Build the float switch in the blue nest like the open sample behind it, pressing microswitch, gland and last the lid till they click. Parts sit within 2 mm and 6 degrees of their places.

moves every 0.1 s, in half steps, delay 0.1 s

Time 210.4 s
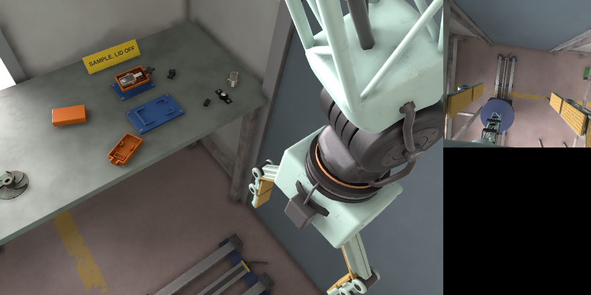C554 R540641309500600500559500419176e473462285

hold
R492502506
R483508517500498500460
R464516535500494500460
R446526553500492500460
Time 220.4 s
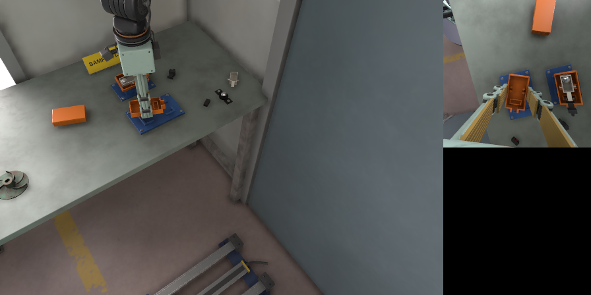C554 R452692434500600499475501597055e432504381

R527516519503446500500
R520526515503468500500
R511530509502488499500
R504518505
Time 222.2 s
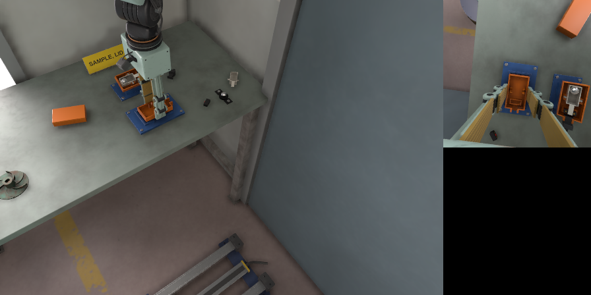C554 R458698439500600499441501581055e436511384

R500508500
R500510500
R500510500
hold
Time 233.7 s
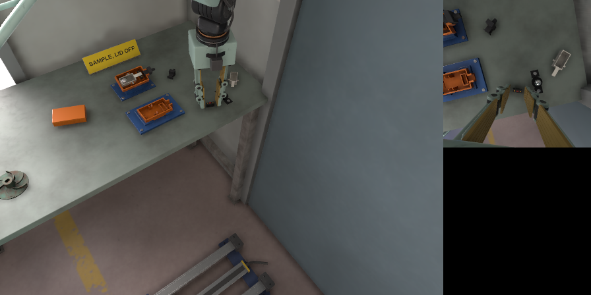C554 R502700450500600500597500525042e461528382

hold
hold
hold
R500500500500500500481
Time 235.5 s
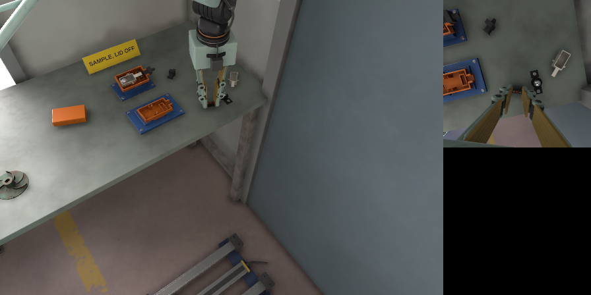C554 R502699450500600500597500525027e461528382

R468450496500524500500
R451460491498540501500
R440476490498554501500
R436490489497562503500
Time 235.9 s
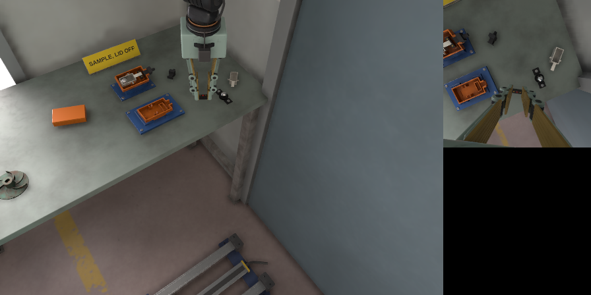C554 R494691449501600501600499503027e456519380

R433494488498564501500
R433498488498562501500
R434502487498562501500
R436500489500562503500
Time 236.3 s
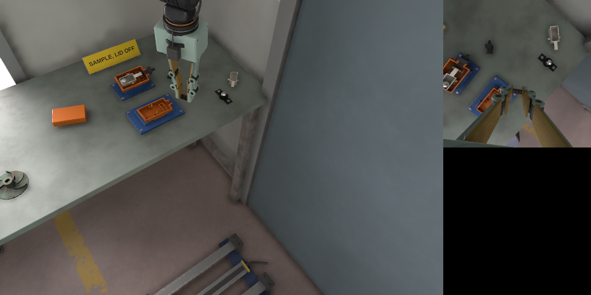C554 R480690446501600500591499458027e448513380

R436504489500562503500
R439512489500556503500
R447520490497546503500
R469524494497526503500
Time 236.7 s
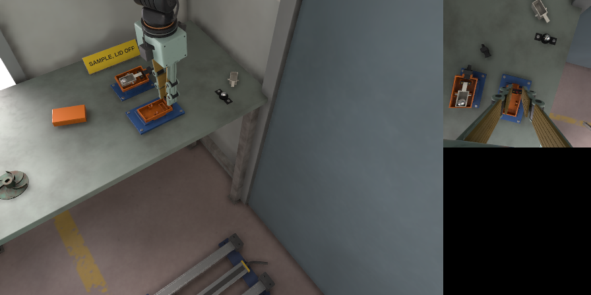C554 R467691444501600500565500424027e441510382

R489526499
R500520500501500502500
hold
hold
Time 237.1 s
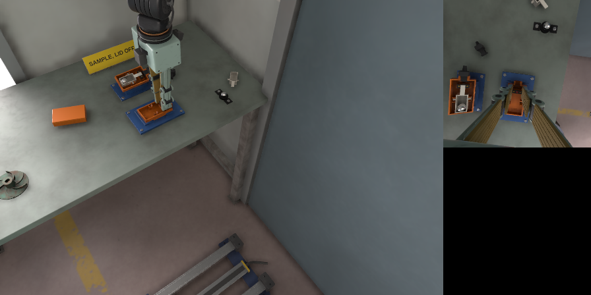C554 R465696443500600499559499419027e439513384

hold
hold
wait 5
R500500500502500499500
R500502500504500499500
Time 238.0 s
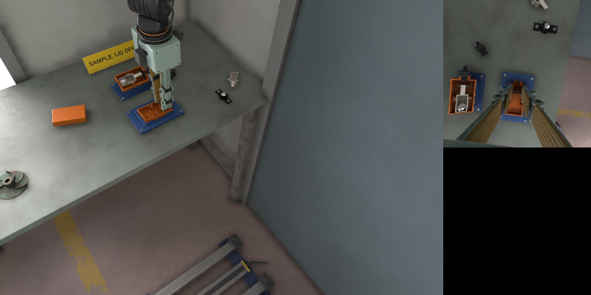C554 R465696443500600500559500420027e440512384

R500506500
R499508498
R500506500
R500506500
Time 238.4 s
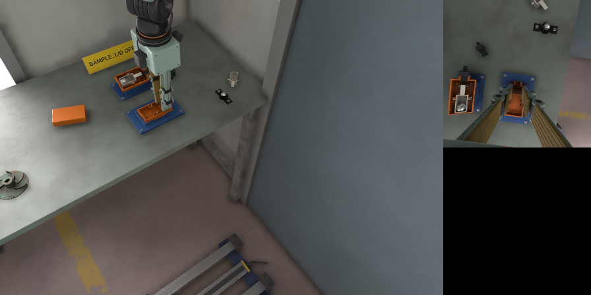C554 R465696443501600502559501420027e440512384

hold
hold
R500500500
R500496500
hold
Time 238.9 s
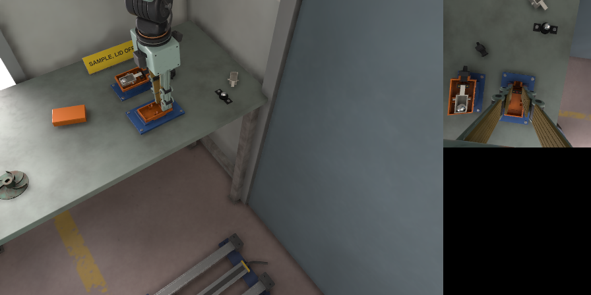C554 R465696443501600502559501420027e439512384

hold
hold
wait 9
R500504500
R500508500
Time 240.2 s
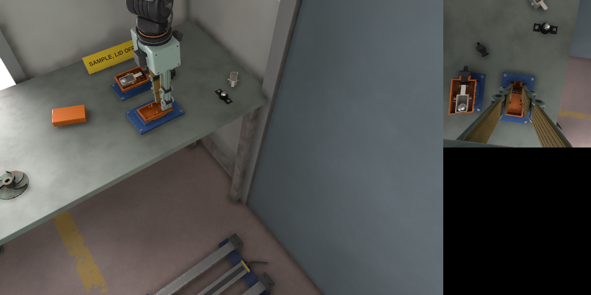C554 R465696443500600502559501420027e440512383

hold
hold
R500500500
R500496500
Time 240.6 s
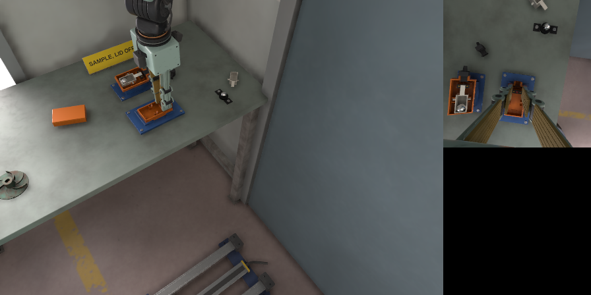C554 R465696443501600502559501420027e439512384

R500496500
hold
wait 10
R500504500
R500508500
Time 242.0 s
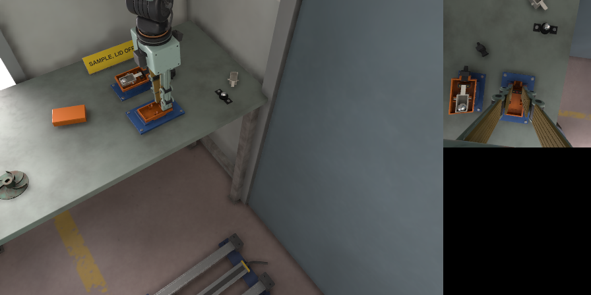C554 R465696443500600502559501420027e440512383

hold
hold
R500500500
R500496500
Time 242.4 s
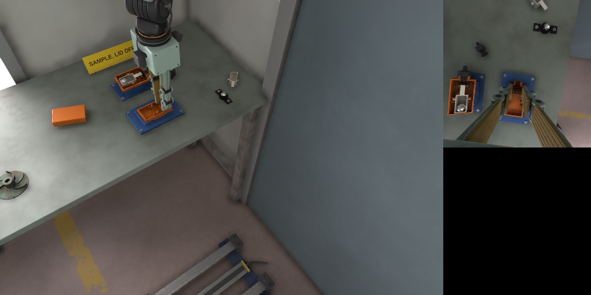C554 R465696443501600502559501420027e439512384

R500494500
hold
hold
hold
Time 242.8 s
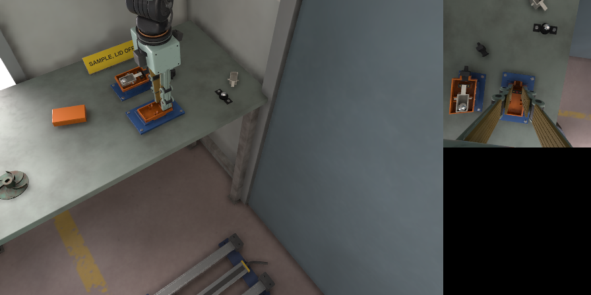C554 R465696443500600502559501420027e440512383

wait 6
R500502500
R500504500
R500506500
R500508500
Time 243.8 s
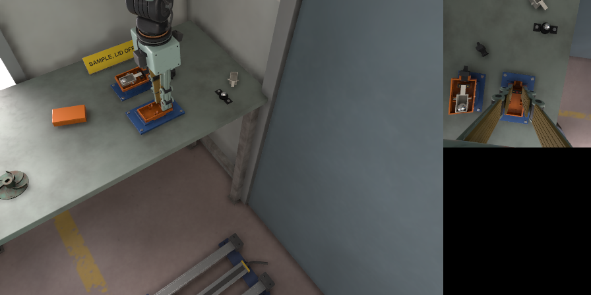C554 R465696443500600502559501420027e440512383

hold
hold
R500500500
R500496500
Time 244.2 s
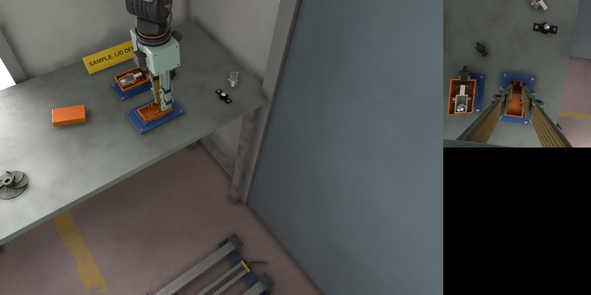C554 R465696443501600502559501420027e439512384

R500496500
hold
hold
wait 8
R500500500502500499500
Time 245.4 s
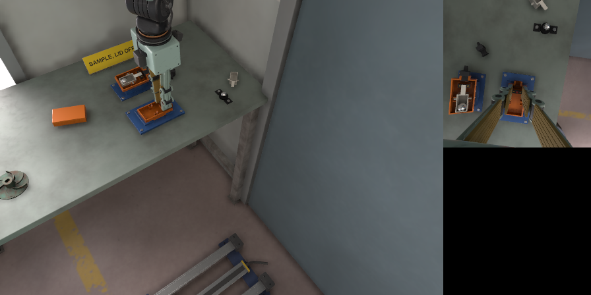C554 R465696443500600502559501420027e440512383

R500504500
R500508500
R500508500
hold
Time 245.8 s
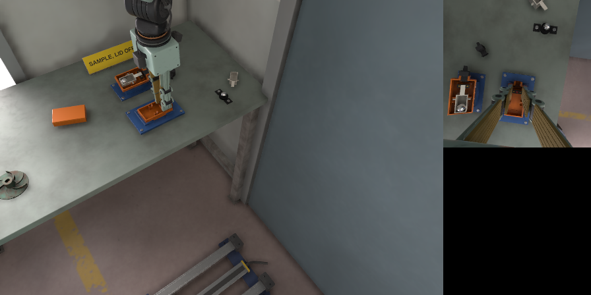C554 R465696443501600502559501420027e439512384

hold
R500500500
R500496500
R500496500
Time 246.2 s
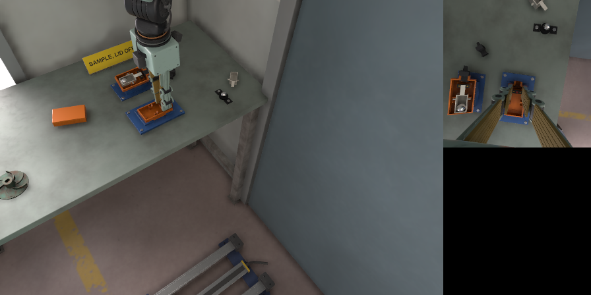C554 R465696443501600502559501420027e439512384

hold
hold
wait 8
R500502500502500499500
R500504500
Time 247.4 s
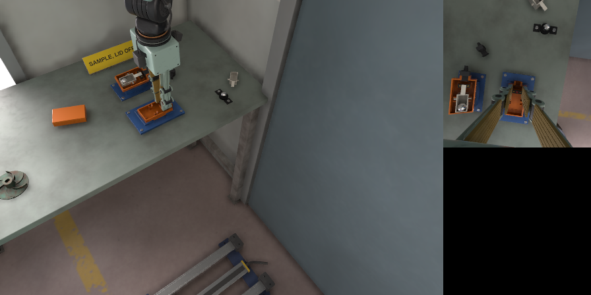C554 R465696443501600502559501420027e439512383

R500508500
hold
hold
R500500500
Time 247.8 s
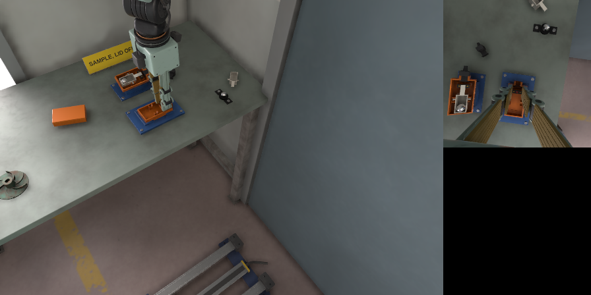C554 R465697443502600503559501420027e439512384

R500496500
hold
hold
hold
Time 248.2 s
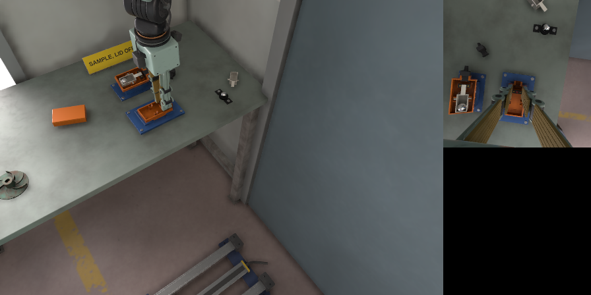C554 R465696443501600503559502420027e439511383

R500498500
hold
hold
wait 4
R504494502498500501500
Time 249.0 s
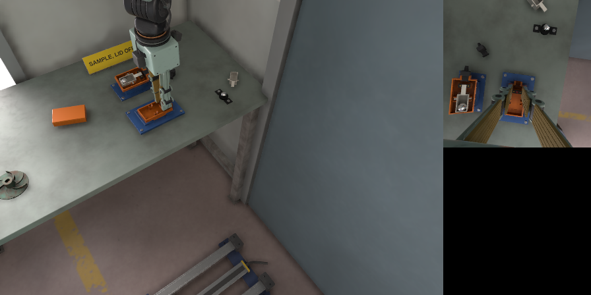C554 R465696443501600503559502420027e439511383

R507488505
R516490513497500503500
R523496518497500503500
R520504515497500503500
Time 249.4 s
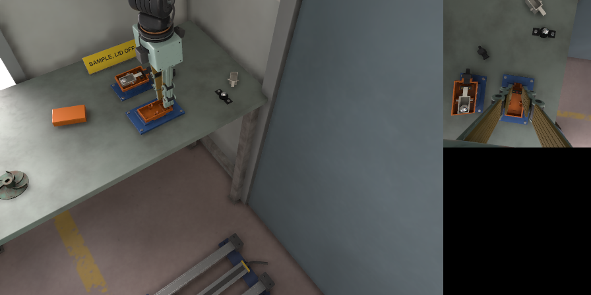C554 R466694445501600502559501420027e440511383

R511506507
hold
R500502500502500499510
hold
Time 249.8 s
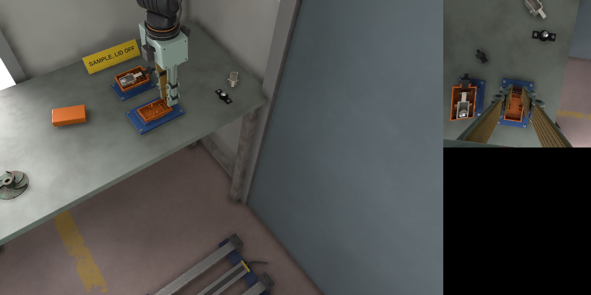C554 R469695447499600501559501420027e442514384

hold
hold
hold
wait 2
R500496500499500498500
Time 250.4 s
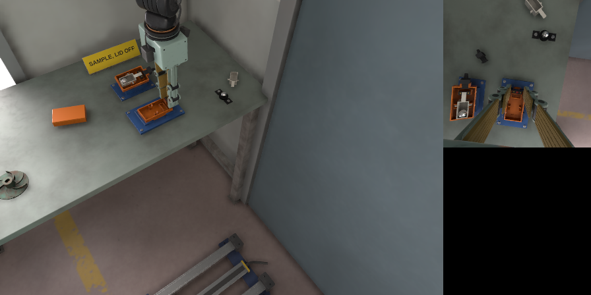C554 R469695447500600501559501420037e442514384

R499492498
R497492500
hold
hold
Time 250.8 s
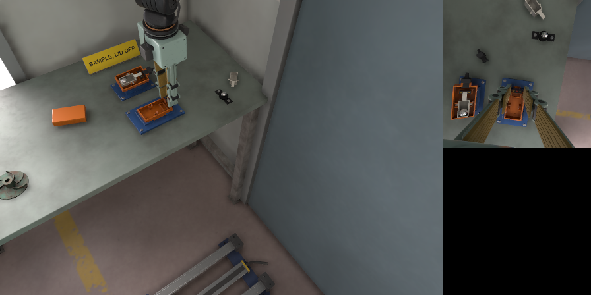C554 R469694446500600500560500420037e441513383

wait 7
R500500500500500500486
hold
hold
hold
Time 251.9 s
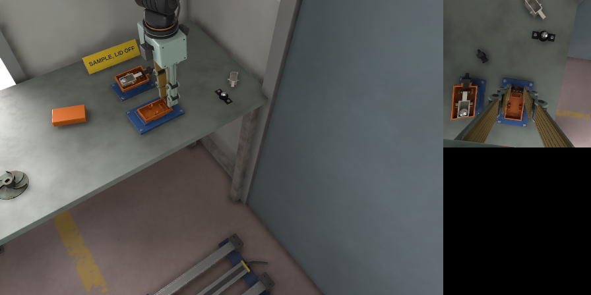C554 R469694447500600500559500420033e441513384

hold
hold
R500500500500500500495
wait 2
R496496495
R491494492
R483494489
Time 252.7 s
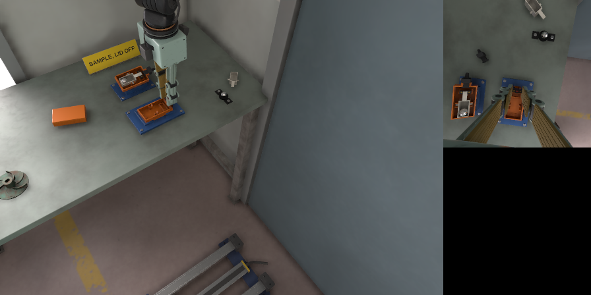C554 R468694446500600500559500420027e441513383

R480500485
R484510487
R492514494498500501500
hold
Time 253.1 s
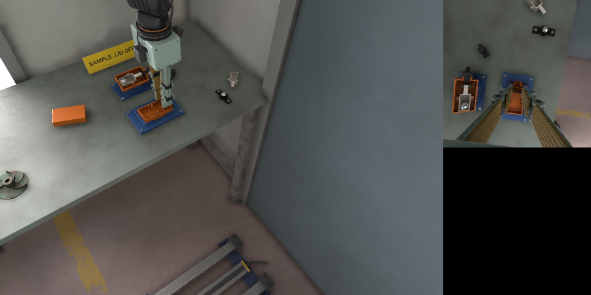C554 R465693444501600501559500420027e439511383

R500504500
hold
hold
hold
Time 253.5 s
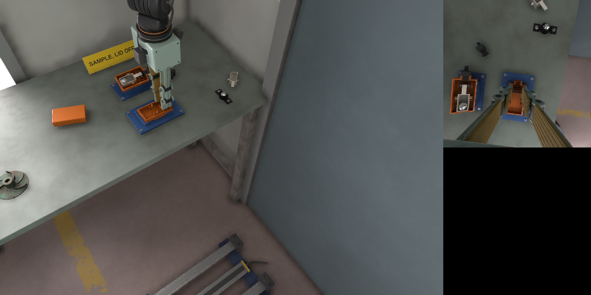C554 R465695443500600500559500420027e439512384

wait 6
R500502500
R500506500
R500508500
R500506500
hold
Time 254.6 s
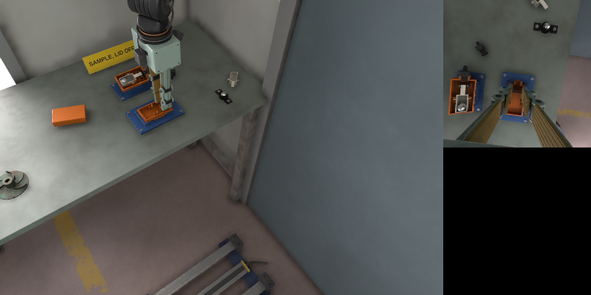C554 R465696443500600500559500420027e439513384

hold
R500500500500500500510
R500500500500500500507
hold
hold
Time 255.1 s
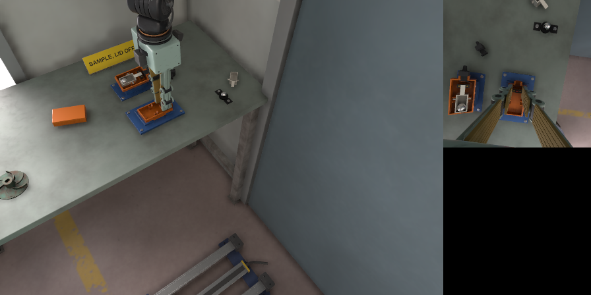C554 R465696443500600500559500420032e440513384

hold
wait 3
R500496500
R499494498500500500481
hold
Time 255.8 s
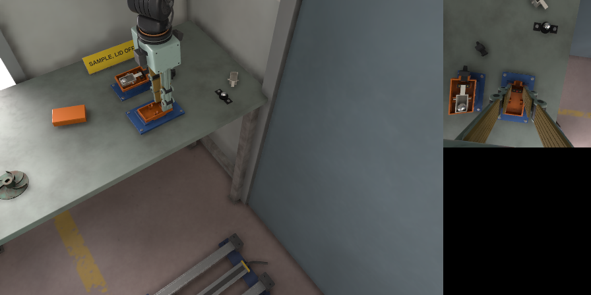C554 R465696443500600500559500420034e439513384

hold
hold
hold
hold
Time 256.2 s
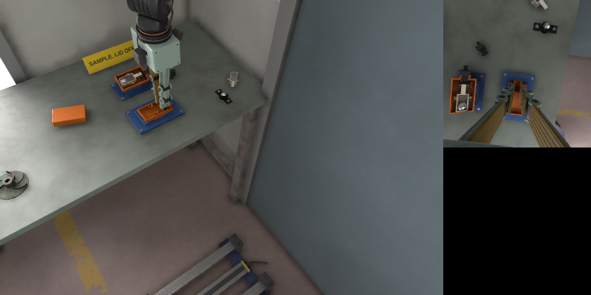C554 R464695443500600500559500420015e439512384

hold
R500502500
R500506500
R500508500
R500508500
R500510500
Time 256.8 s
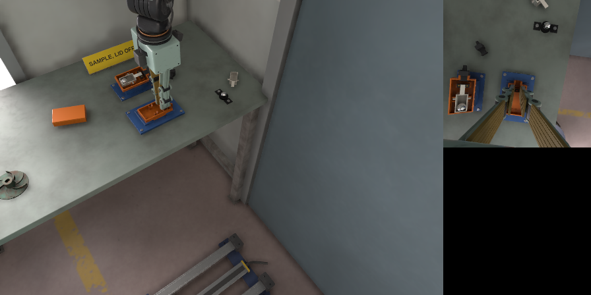C554 R464696443500600500559500420015e439513384

R500514500
R500516500
R500520500
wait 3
R500514500
R500508500
R500502500
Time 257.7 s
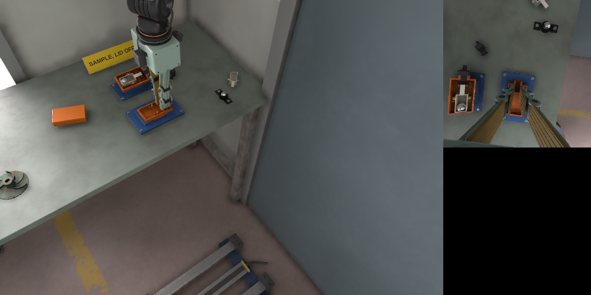C554 R464696443500600500559500420015e440513384

R501496502500500500523
R501484510500498500500
R501474523500492500500
R503476557500476500500
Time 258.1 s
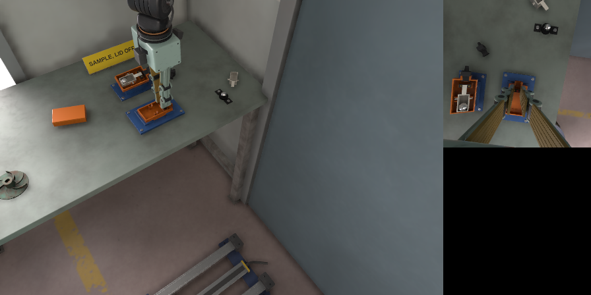C554 R465694445500600500560500420024e439512384

R509484592500458500500
R511494619499446498500
R511500626500442500500
R509506623503444500500
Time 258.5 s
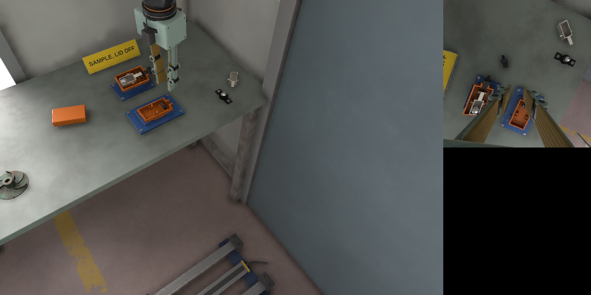C554 R466691464500600498582499443038e437519388

R510510612504448499500
R506514579504466499500
R504520546504482499500
R501516517
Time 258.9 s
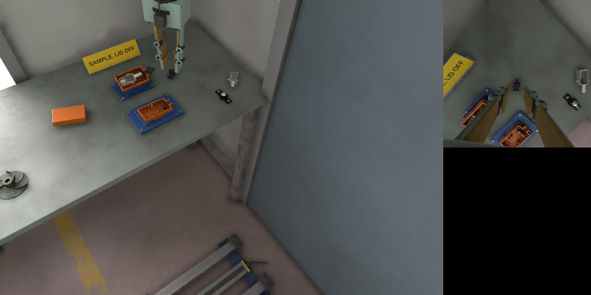C554 R468693484499600497596500471038e437536397

R499506506
hold
hold
hold
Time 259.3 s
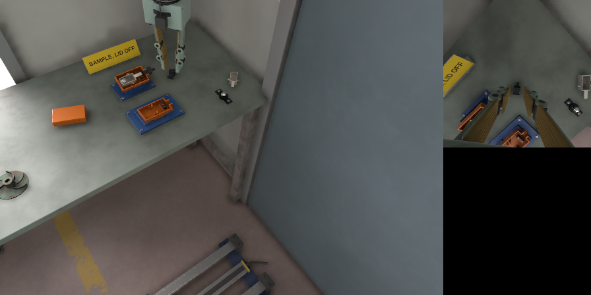C554 R468695485500600499596500472038e436538398

hold
hold
R500510500
R500520500
R500526500
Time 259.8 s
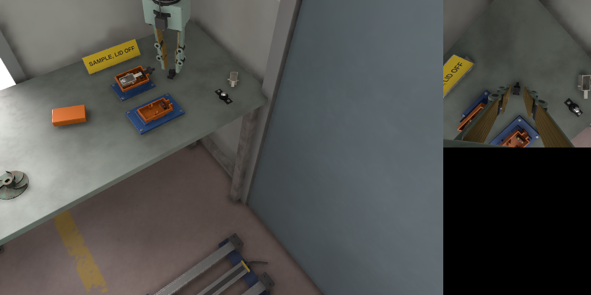C554 R468695485500600499596500472038e437538398

R500522500
hold
hold
R500498500
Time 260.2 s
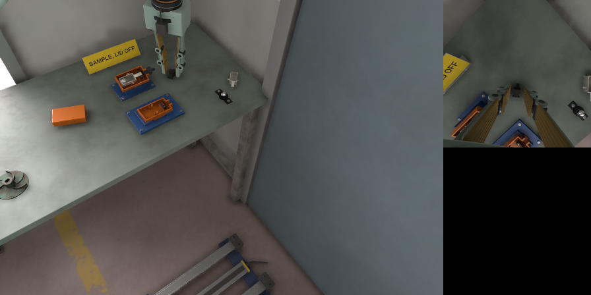C554 R468699485500600499596500472038e437541399

R500500500502500499462
hold
hold
hold
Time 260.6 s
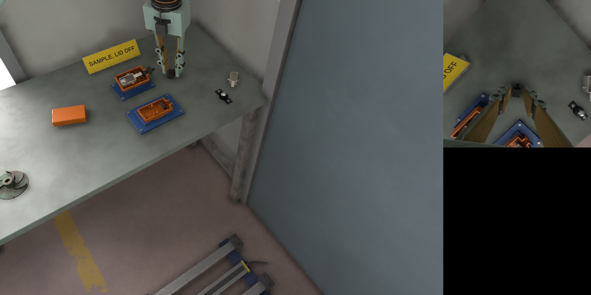C554 R468699485500600500596500472029e437540399

hold
hold
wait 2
R500484500
R501468494500502500500
